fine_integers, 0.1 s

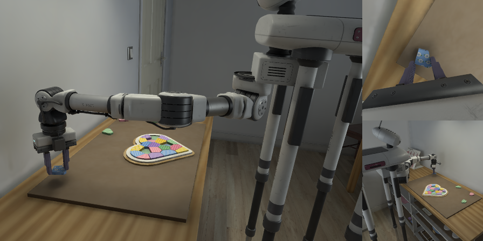R 820 280 886, -1 1 -100, -64 -77 0, 39. Base. Camera 344 952 1332, 13 -93 -33, -98 -16 7
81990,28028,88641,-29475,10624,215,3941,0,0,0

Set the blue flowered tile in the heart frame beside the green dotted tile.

78945,23845,89341,-27769,14655,210,3479,-10,-5,-1
